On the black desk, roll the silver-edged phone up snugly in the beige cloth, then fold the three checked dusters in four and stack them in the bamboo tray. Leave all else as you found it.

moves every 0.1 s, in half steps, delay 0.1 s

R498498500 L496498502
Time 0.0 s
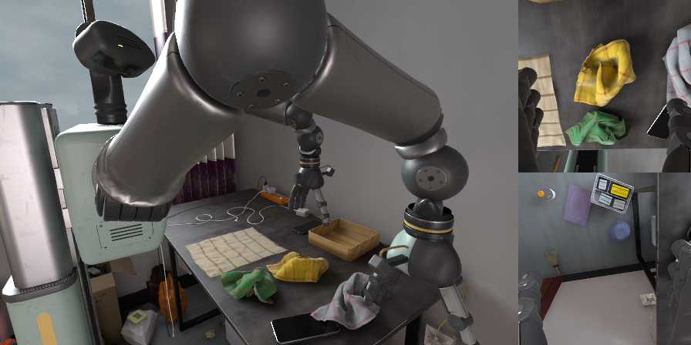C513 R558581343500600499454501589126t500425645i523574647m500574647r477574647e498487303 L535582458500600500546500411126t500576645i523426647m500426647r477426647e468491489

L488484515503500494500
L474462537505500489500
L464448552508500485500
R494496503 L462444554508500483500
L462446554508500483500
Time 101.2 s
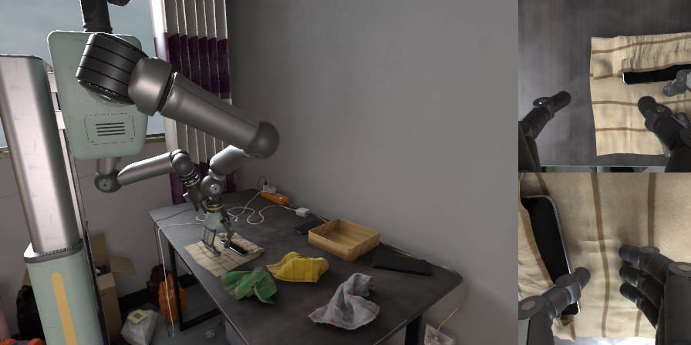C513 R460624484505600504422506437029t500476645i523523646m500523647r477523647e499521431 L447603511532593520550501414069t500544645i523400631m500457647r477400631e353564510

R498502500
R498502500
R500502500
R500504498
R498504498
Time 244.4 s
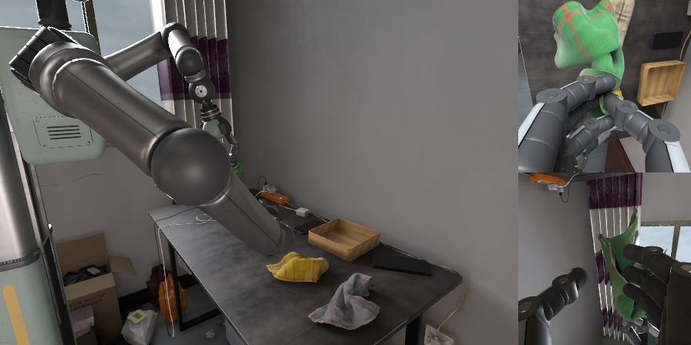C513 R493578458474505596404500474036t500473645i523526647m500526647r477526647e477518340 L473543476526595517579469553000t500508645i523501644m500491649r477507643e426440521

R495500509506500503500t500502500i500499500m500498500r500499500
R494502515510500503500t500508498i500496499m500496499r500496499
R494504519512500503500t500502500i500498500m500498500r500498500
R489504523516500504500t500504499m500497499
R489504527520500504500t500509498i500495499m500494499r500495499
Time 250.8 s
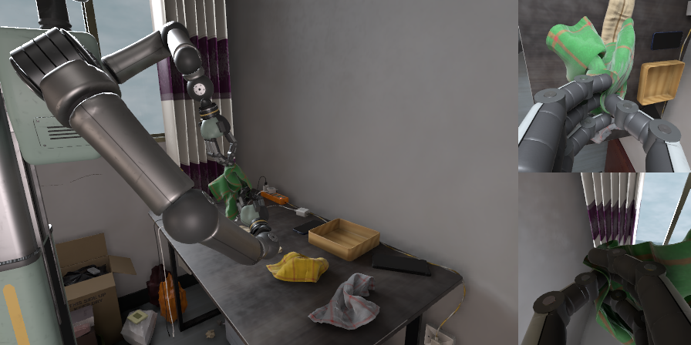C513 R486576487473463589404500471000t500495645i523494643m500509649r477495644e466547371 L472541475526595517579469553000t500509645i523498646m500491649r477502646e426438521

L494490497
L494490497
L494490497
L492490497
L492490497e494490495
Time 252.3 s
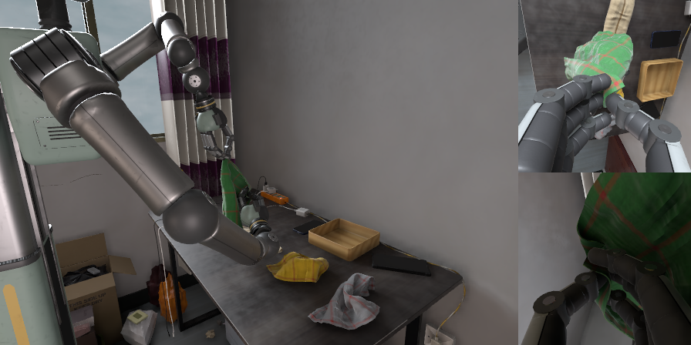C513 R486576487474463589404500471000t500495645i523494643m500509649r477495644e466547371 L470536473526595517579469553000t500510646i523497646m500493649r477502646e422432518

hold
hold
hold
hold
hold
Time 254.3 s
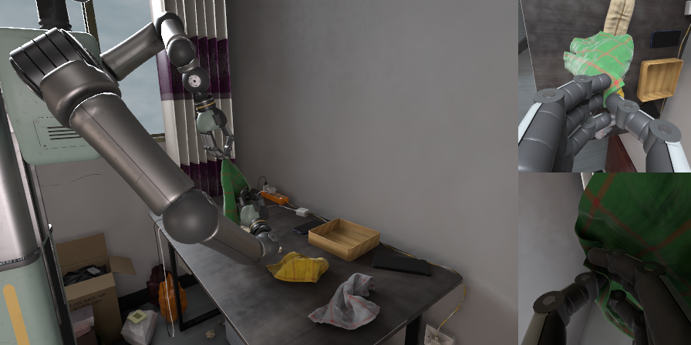C513 R486576487474463589404500471000t500495645i523494643m500509649r477495644e466547371 L470536473526595517579469553000t500510646i523497646m500493649r477502646e422432518

hold
hold
hold
hold
hold
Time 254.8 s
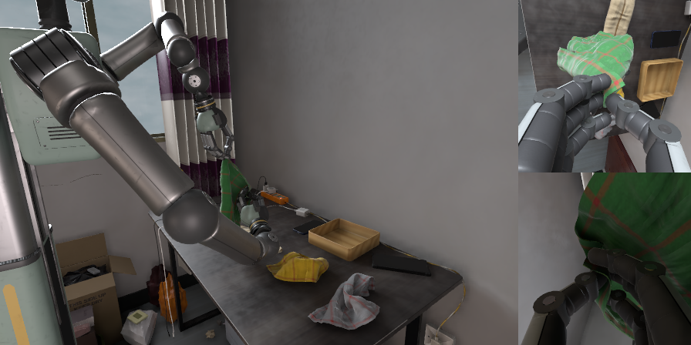C513 R486576487474463589404500471000t500495645i523494643m500509649r477495644e466547371 L470536473526595517579469553000t500510646i523497646m500493649r477502646e422432518

hold
hold
hold
hold
hold
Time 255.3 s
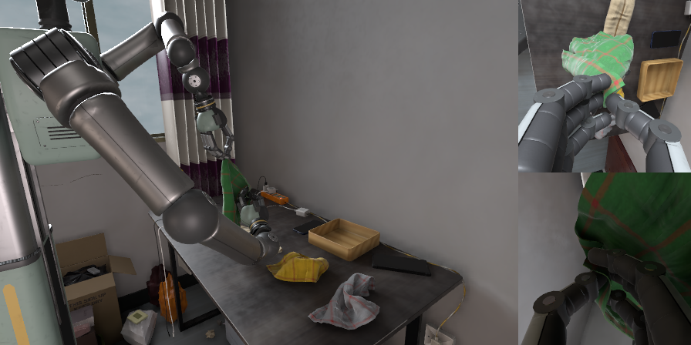C513 R486576487474463589404500471000t500495645i523494643m500509649r477495644e466547371 L470536473526595517579469553000t500510646i523497646m500493649r477502646e422432518

hold
hold
hold
hold
hold
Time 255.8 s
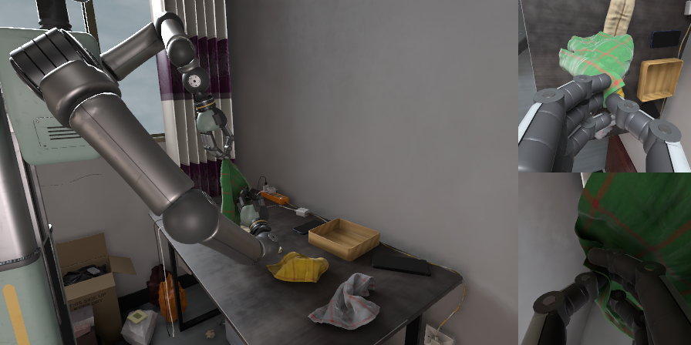C513 R486576487474463589404500471000t500495645i523494643m500509649r477495644e466547371 L470536473526595517579469553000t500510646i523497646m500493649r477502646e422432518

hold
hold
hold
R498498498t500513493i500501500r500498499 Lt500494497m500508497
R498496496496500500500t500512494i500502501m500486495r500499500 L496498504t500491496i500502499m500510496r500502499
R499496494494500497500t500511494m500487495 L496500504498502500500t500490496
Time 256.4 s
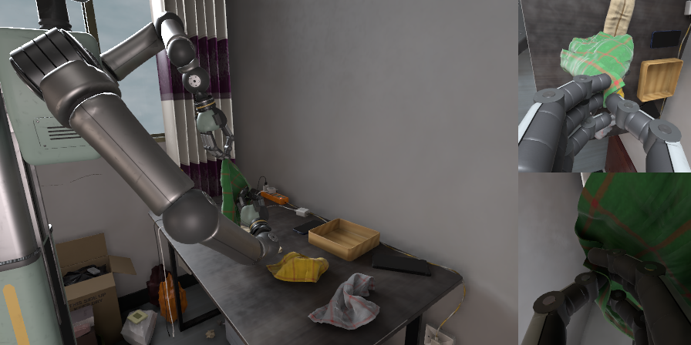C513 R486576487474463589404500472000t500495645i523494643m500509649r477495644e467547370 L470536473526595517579469553000t500510645i523497646m500493649r477502646e422432518

R499494492492498497500t500510495i500502501r500500499 L495500506
R499494490490498497500r500501500 L495500507498500498500
R501492488489498495500t500509496m500488496r500501500 L493502507496500498500i500501500
R500492486487496494500 L493502507496502498500
R502490482485496494500 L493502509496502500500
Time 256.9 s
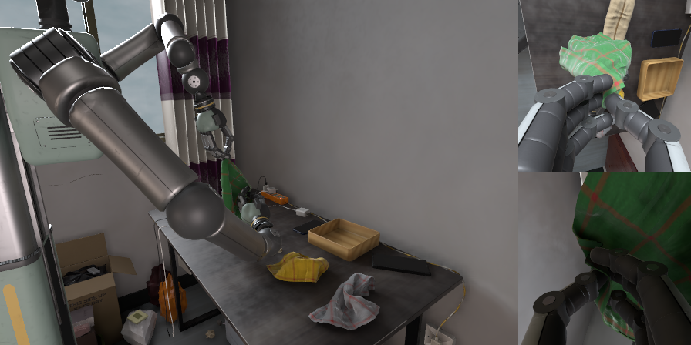C513 R486575484471472592405500470000t500495645i523496644m500509649r477495644e472540364 L469537474527595515579470553000t500510645i523499645m500493649r477503645e421433521

R502490480483496494500i500501501 L493504509494502499500m500511496r500501500
R500488480481496492500t500509496 L491506511494502497500
R500488478479496492500 L490506513494502497500
R501488476477494491500 L490506513494502497500i500501500
R501486476473494491500e533430472 L490506515494502497500
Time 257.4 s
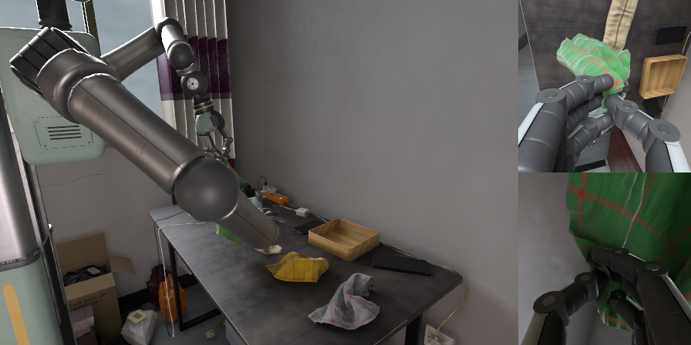C513 R488573478467491594406501467000t500494645i523497645m500509649r477495644e480526354 L468539477528595509580471552000t500509645i523499645m500492649r477504645e418435529

R501484476473494491500 L488508517492502497500
R501482476471494489500 L490508519492502497500
R498482478469494488500 L488508519492504497500
R496480479469494486500 L488510519493504495500
R494482479472494485500 L488512519491502495500
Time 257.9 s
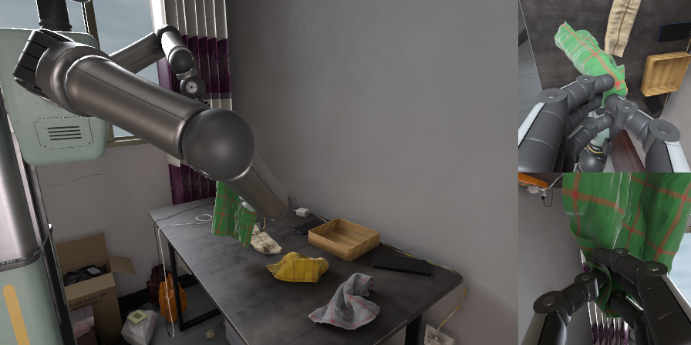C513 R488570471463519591407500462000t500494645i523497645m500509649r477495644e486507347 L466541481531595502581472552000t500509645i523500645m500492649r477504645e413438539

R494480481474496483500 L488512521490502497500
R494478483474496481500 L486514521490502497500
R492476483476496479500 L485516522492502497500
R492476483476496479500 L485518522492502497500e474522537
R492476485474496479500 L485520522490502497500e469524539
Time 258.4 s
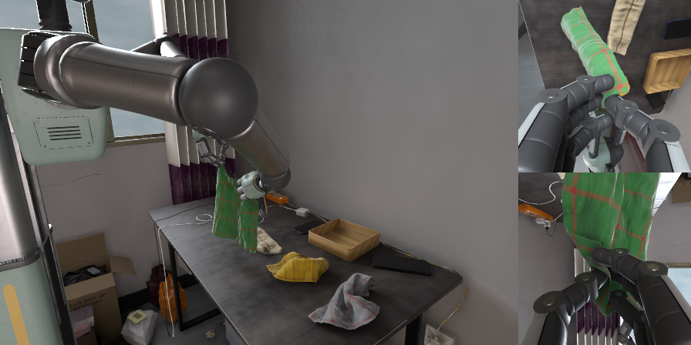C513 R487565466466546582409507459000t500494645i523497645m500509649r477495644e487493342 L463546486534594494581474553000t500509645i523500645m500492649r477504645e406444550

R492474485474498479500 L483520522490502497500
R491476487476498479500 L483518522490502497500
R489476487474496479500 L483518522490502497500
R487478488474496479500 L485518522490502497500
R487478488474496479500e515458524 L486518521492502497500
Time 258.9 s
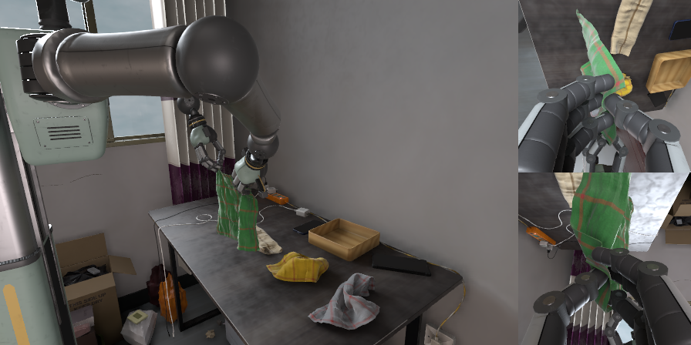C513 R486559461476570567413515454000t500495645i523497645m500509649r477495644e488483343 L459551492536592485581477554000t500509645i523500645m500492649r477504645e396453560

R485482488476496479500e515456528 L486516517492502497500
R485486490476498479500e516460534 L488512515490504497500
R483490490476500481500e516468540 L492508513490504497500
R481492492476500483500 L493508511494504497500
R479494494481512490500 L497504508500514500500
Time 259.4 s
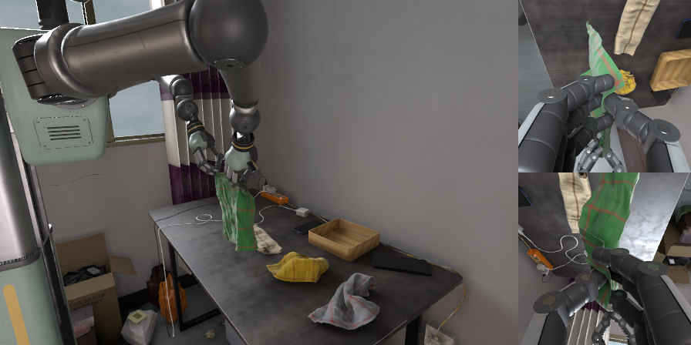C513 R482556458490586549417520448000t500495645i523497645m500510649r477496645e492473352 L457555496538589476582479553000t500509645i523500645m500492649r477504645e386460567

R477498493486524498500 L499502506506524505500
R471500493490530503500 L503500506507526507500e519482488
R468500494490530503500 L507500507509526507500
R464500496490530503500 L509500509509528505500
R460502499490530503500 L509502509509528505500t500491496
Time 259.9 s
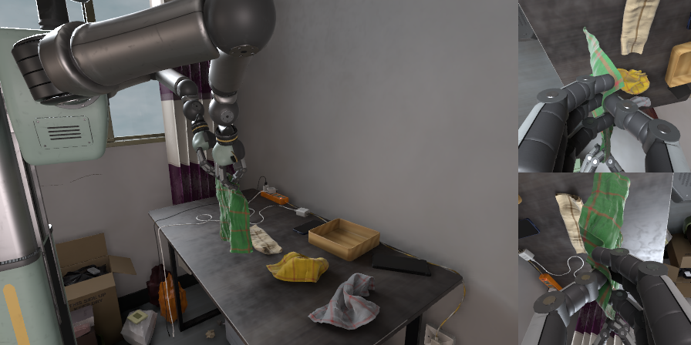C513 R475556456501592539407515466000t500495645i523497645m500510649r477496645e494469362 L457556498528592474593481533000t500509645i523500645m500492649r477504645e390457565

R455500503490530503500 L511500509509528507500
R457500503490530503500 L511500509509526507500m500512495
R456500501490530503500 L513498510509526505500
R455502503490530503500 L513498508509528505500
R457502505490530503500 L513500508509528505500
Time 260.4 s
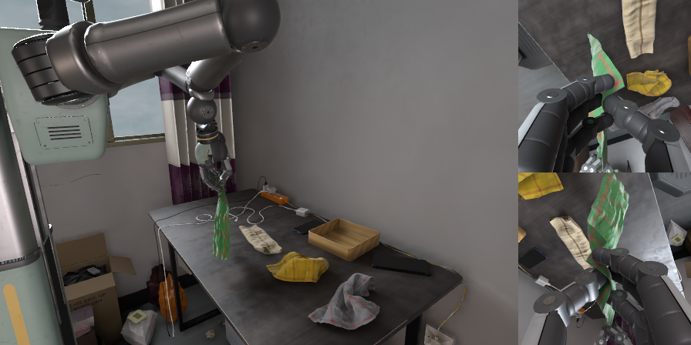C513 R464556457508595529401511493000t500495645i523497645m500510649r477496644e496464381 L461557501516596476599485506000t500509645i523500645m500492649r477504645e397453560

R459502505490532503500 L513500508507526505500
R463502506490530503500e489480579 L511500505507526505500
R463500506490530503500e484468575 L509500505509528505500
R467500506491530505500e479466564 L508502503510528503500
R469502505493530507500e482480548 L506502499510528501500
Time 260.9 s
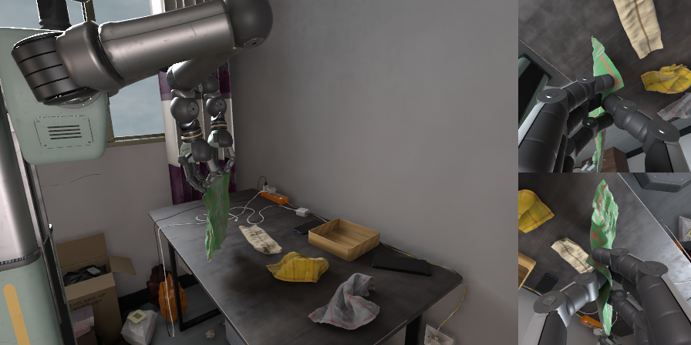C513 R454557459512598516402509520000t500495645i523497645m500510649r477496645e492457403 L464557504505598481597491478000t500509645i523500645m500492649r477504645e406450553

R471502507495532507500 L509500495510530499500
R473502507495532507500 L511500493508528499500
R473500509497532508500 L511502491508530499500
R473500509497530508500 L513502489508530499500
R473502509495528506500 L514502485508528499500
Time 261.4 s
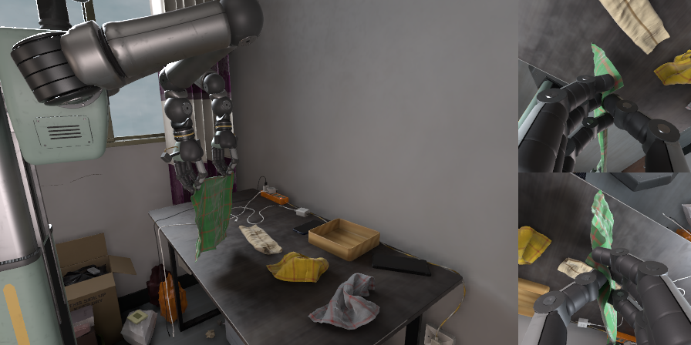C513 R447558461509599508413504548000t500495645i523497645m500510649r477497645e489457413 L467558502501599488587493451000t500509645i523500645m500492649r477504645e413447546

R475502511495528506500e484490530 L512500483508528499500
R475502511497528506500e481476526 L512500481506526499500
R479500510497526506500e488486517 L510500481506524499500
R481500510497522506500e494502513 L510502483506522497500
R483500510499520506500 L510502483506520497500
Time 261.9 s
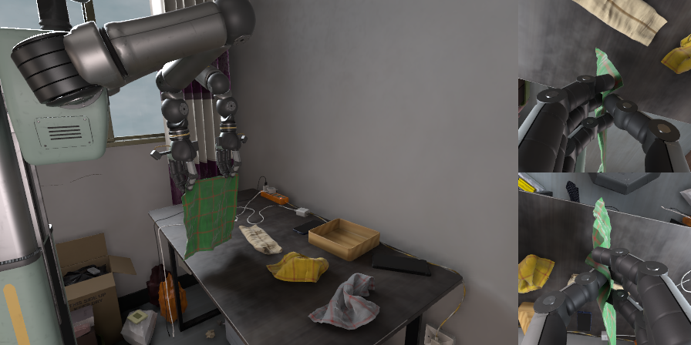C513 R441559464505600503428502569000t500495645i523497645m500510649r477497645e485454420 L471559498499600494572497431000t500508645i523500645m500492649r477504645e419445537

R485500508500520504500 L508500483504518498500
R487500507498516504500 L508500485504516500500e515492474
R487500509498514504500 L506500487504514498500
R489500507500512502500 L505500491504512498500
R489500505500510502500 L505500491502510500500
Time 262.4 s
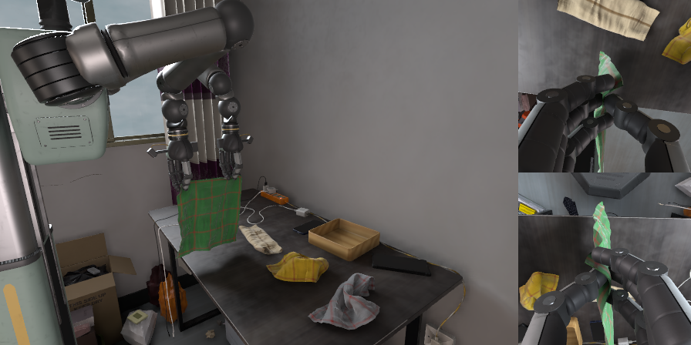C513 R438559467501600501440500580000t500495645i523497645m500510649r477497645e485456423 L474559495500600499560499420000t500508645i523500645m500492649r477504645e423444531

R492500503500510502500 L503498492502510500500
R494500501500508502500 L501498494502508498500
R496500502 L500498496
R496498500500502500500 L500500496
hold
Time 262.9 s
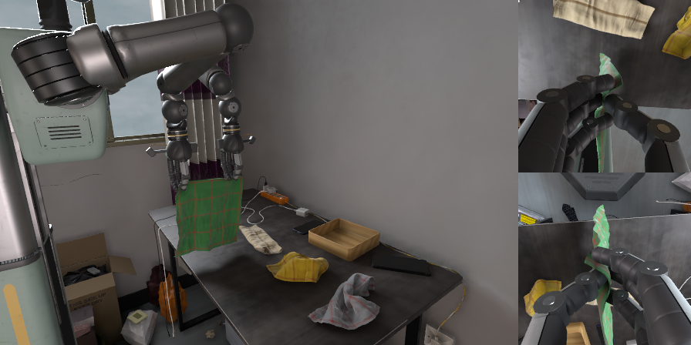C513 R436560468500600500445500583000t500495645i523497645m500510649r477497645e485457423 L475559493500600500555500416000t500508645i523500645m500492649r477504645e424443529

hold
hold
hold
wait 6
R496500498 L498496498
R496502498 L496492498
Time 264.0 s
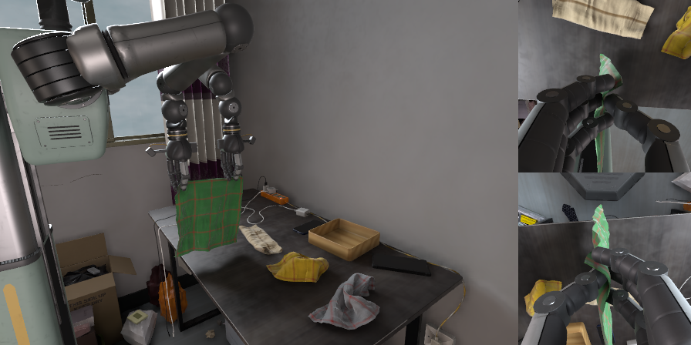C513 R436559468500600500445500584000t500495645i523497645m500510649r477497645e485457423 L475559493500600500555500417000t500508645i523500645m500492649r477504645e424443529

R496504496 L494490495
R496506496 L493490495
R496510496 L493494495
R494514497498500500500 L492498497
R494518501 L492508503
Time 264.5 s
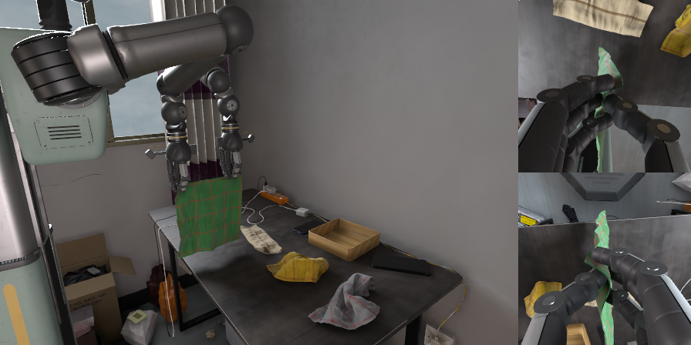C513 R436562467500600500445500584000t500495645i523497645m500510649r477497645e485459424 L474558492500600500555500417000t500508645i523500645m500492649r477504645e423442529

R491522507 L491518509
R489524511 L488522513
R488524515 L486522515500502500500e502524518
R486522519 L486522519e499532528
R484522520 L483522524e495528528
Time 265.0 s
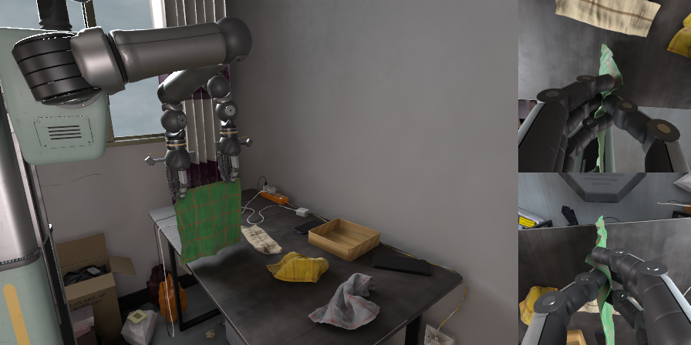C513 R434568470500600499445501584000t500495645i523497645m500510649r477497645e483464430 L471563495500600500554500416000t500508645i523500645m500492649r477504645e423447534

R481522522502500500500 L481522526e493522523
R481522524 L481522526502500500500e493526525
R481522522502500500500 L481522524e493532527
R481522522504500500500 L483522522502500502500e496528522
R483522522504500502500 L483522524504500502500
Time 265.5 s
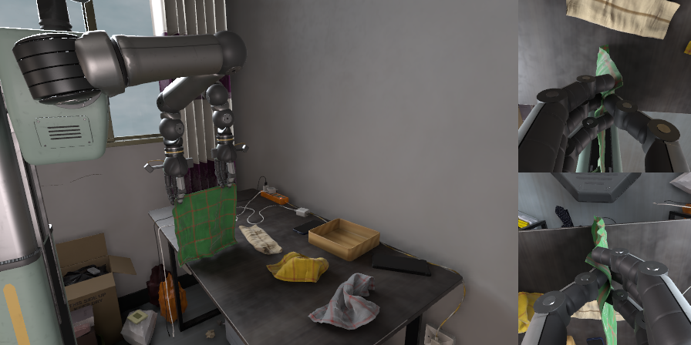C513 R429575477500600500445500584000t500495645i523497645m500510649r477497645e479469437 L466570503499600501554501416000t500508645i523500645m500492649r477504645e420454541

R483522522 L483522524
R483522522504500500500 L483522522504500500500
R481520522504500500500 L483520524e494524515
R481522522504500502500 L481520526502500502500e489534525
R481522524 L481522524502500502500e492528519
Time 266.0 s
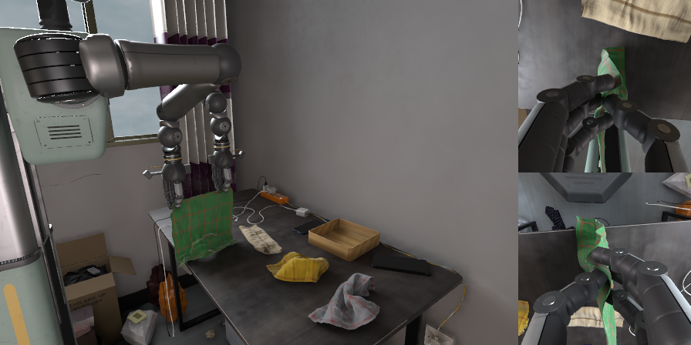C513 R425581484498600503445497583000t500495645i523497645m500510649r477497645e475475442 L462576510498600503554504416000t500508645i523500645m500492649r477504645e418459546

R481522522504500502500 L483522524504498500500e494522513
R482522520 L483522522504500500500e492528517
R484522520504500502500 L483522522504500502500e490534521
R481522522 L483522524e490528517
R484520520504500500500 L485520522502500500500e490518513
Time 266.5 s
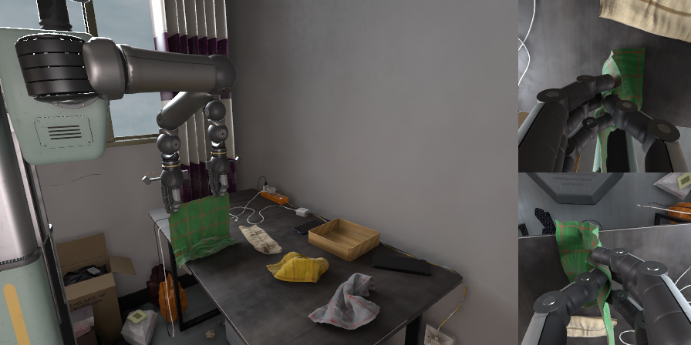C513 R420588492496600505445493583000t500495645i523497645m500510649r477497645e471481446 L456583518496600506555507416000t500508645i523500645m500492649r477504645e415466551

R484518518 L486518521504500500500
R486516517e496532502 L488516517
R488514515502500502500e498538500 L488514513502500502500e493520511
R489514511504502502500e498532500 L491512511e490528513
R491512509e498528500 L491510511502500500500e491524511
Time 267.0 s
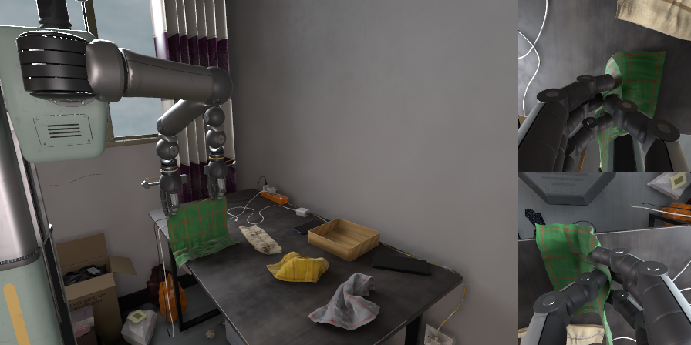C513 R417593496495600507445491583000t500495645i523497645m500510649r477497645e469489448 L453588522495600507554509417000t500508645i523500645m500492649r477504645e413471554

R491506509e496526500 L493506509e493518507
R491506507e496524498 L493506507502500500500e491520507
R494504503 L495504506e495520506
R496504500502500500500 L496504502e495516506
Le500510500
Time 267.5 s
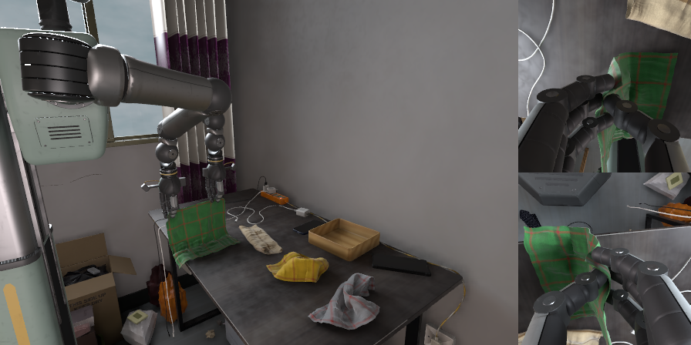C513 R415595499495600508445490583000t500495645i523497645m500510649r477497645e468493448 L452590525494599509554510417000t500508645i523500645m500492649r477504645e410475557

R498500498
R498498498500500500500 L500498498
hold
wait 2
R501498494 L500498496502500500500
R503500492 L503500492
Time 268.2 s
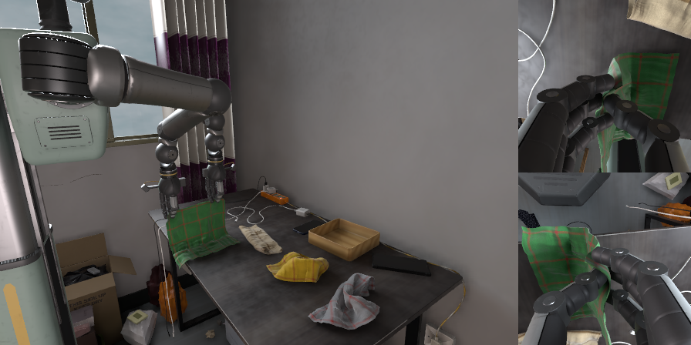C513 R415595499494599508445490583000t500495645i523497645m500510649r477497645e468493448 L452590525494599509554510417000t500508645i523500645m500492649r477504645e410475556

R505500489502500502500 L503502488502500500500
R506500487 L506502487
R506500485504500500500 L506504485504500502500
R506502483504500500500 L506506483
R508504479504500502500 L508508479504500502500
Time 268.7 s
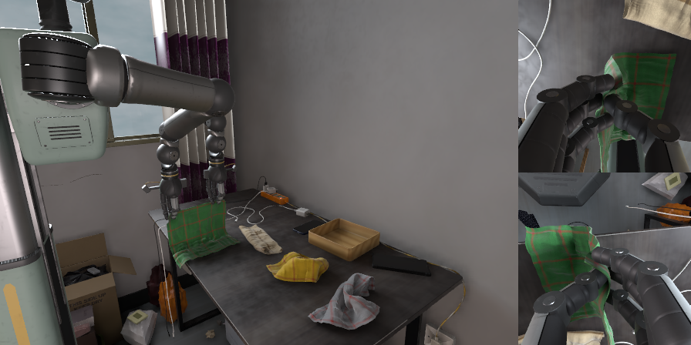C513 R416596496493599510445488583000t500495645i523497645m500510649r477497645e471494445 L453592522493599511554513417000t500508645i523500645m500492649r477504645e415477553

R511506477504500502500 L509508477504500502500
R513508475504500502500 L511510475504500502500
R515510474504500502500 L513514473504500500500
R513514473504500502500 L513516473504500502500
R513516473506500503500 L513516473506500503500
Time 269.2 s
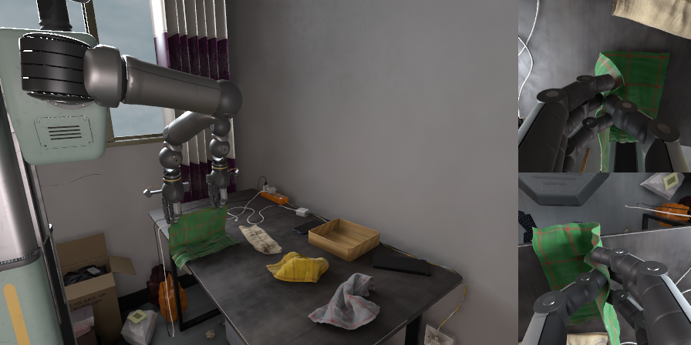C513 R420598490491599514446484582000t500495645i523497645m500510649r477497645e477496438 L456595517491599514554517418000t500508645i523500645m500492649r477504645e422480546

R513516475506500505500 L513518473506500503500
R513516475504500502500 L513518473504500502500
R511518475504500502500 L513520475504500502500
R511518477506500503500 L513520475504500502500
R511518477506500503500e518508468 L511522477504500502500
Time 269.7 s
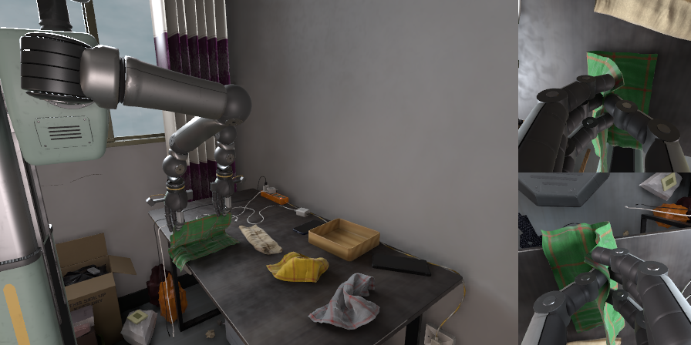C513 R424604484488598518446479581000t500495645i523497645m500510649r477497645e483500428 L460601510488598518553522418000t500508645i523500645m500492649r477504645e429486536

R511520477504500502500 L511522477506500501500
R510520479504500502500 L510524479506500501500
R508522481504500502500 L508526481504500502500
R508522483504500502500 L508526481504500502500
R508522483504500502500 L508526481504500502500
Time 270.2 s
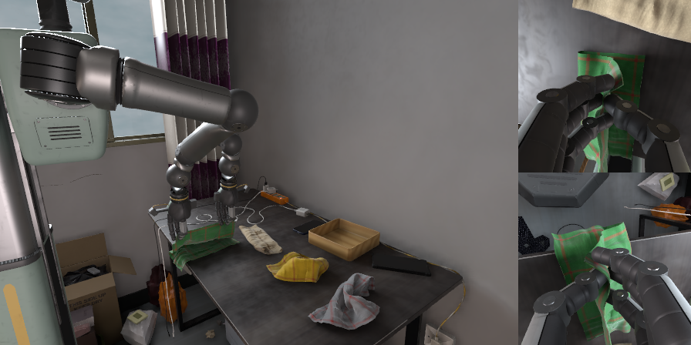C513 R427609479486597522447474580000t500495645i523497645m500510649r477497645e486503421 L464608505486596522553526419000t500508645i523500645m500492649r477504645e434492527

R506524483506500503500 L508526483506500503500
R506524485506502503500 L508526483
R506524487506500505500 L506528485504500500500
R505524489 L505528489504500502500
R503522490504500502500 L505526489504500502500
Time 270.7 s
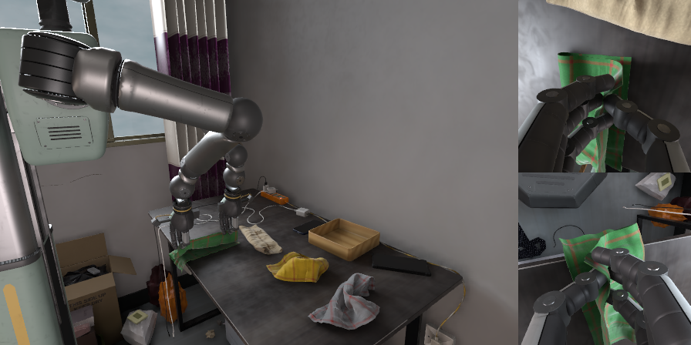C513 R429616475482595526448469579000t500495645i523497645m500510649r477497645e488509413 L466616500483595526552531421000t500508645i523500645m500492649r477504645e437499517

R503520492e502510486 L503522490504500500500
R501520494502500500500e499510492 L501520494
R500516496502500500500e499508494 L500518496502500500500
R500514496502500500500 L500514498
R500510498 L500512498
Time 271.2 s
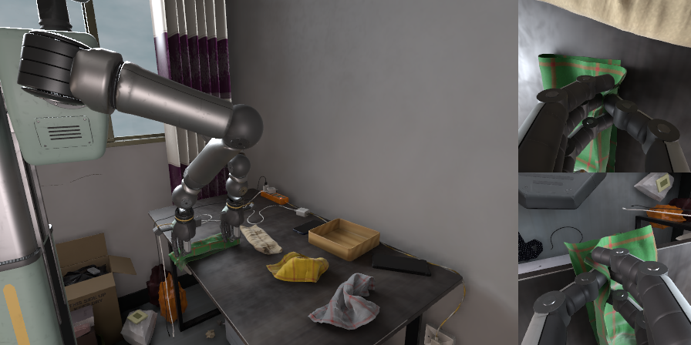C513 R430622473482594528448467579000t500495645i523497645m500510649r477497645e488511410 L467622499482594528552534422000t500508645i523500645m500492649r477504645e438504510

R498508498 L498508498
R498504500 L498506498502500500500
R498502500 L498502500
hold
hold
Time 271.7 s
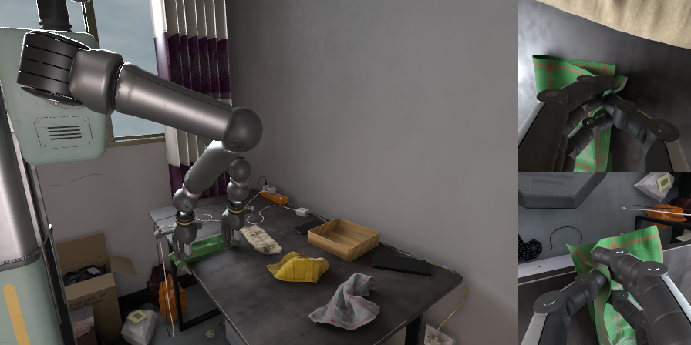C513 R430624473481594528448466578000t500495645i523497645m500510649r477497645e488512410 L467624498481594529552535422000t500508645i523500645m500492649r477504645e438506509

hold
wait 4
R498496500 L498494500
R498492500 L498490502
R498488502 L498486504498500500500
R496486504 L496484504
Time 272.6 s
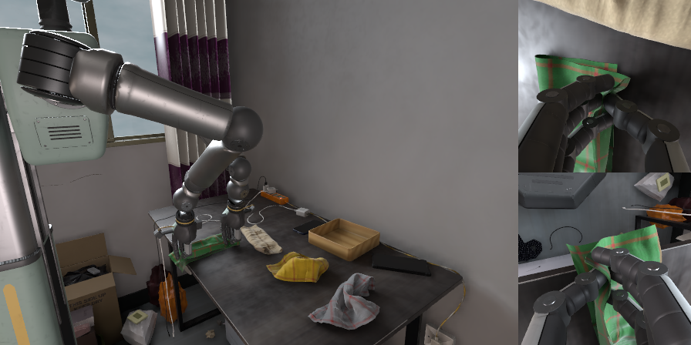C513 R430622473481594528448466578000t500495645i523497645m500510649r477497645e488512410 L467622498482594529552534422000t500508645i523500645m500492649r477504645e438504510

R493482505 L493480505
R493478505 L493476505498500500500
R495474507498502500500 L493470507
R493472509 L491468511496500500500
R491470511496500498500e497478526 L488464515494500497500
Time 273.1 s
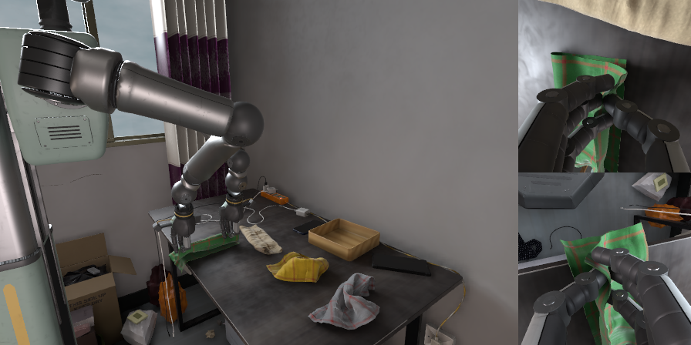C513 R429616475482594528449467579000t500495645i523497645m500510649r477497645e489509412 L466615500482595526552532421000t500508645i523500645m500492649r477504645e437499516

R490470513494500495500e494476536 L488462517494500495500
R488468517494500495500e492476537 L488462519494500495500
R486468517494500495500 L486464521494500497500
R488468519494500495500 L488464521494500497500
R486470519492500497500 L485466522494500497500
